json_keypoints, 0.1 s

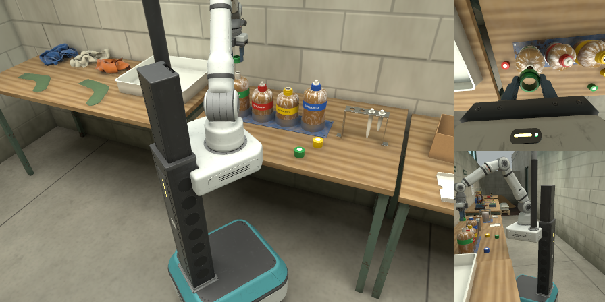R 378 436 307, 1 1 -100, 56 -83 0, 44. Base. Camera -424 -978 966, 36 72 -60, 87 -49 -8
{"arm": {"points": [376.8, 434.7, 426.8, 360.4, 462.0, 306.8, 396.0, 409.2, 306.8]}, "base": [0.0, 0.0, 0.000]}

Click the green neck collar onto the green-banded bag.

{"arm": {"points": [376.9, 433.4, 400.6, 363.3, 456.6, 280.6, 393.3, 412.1, 280.6]}, "base": [0.2, 0.0, 0.000]}
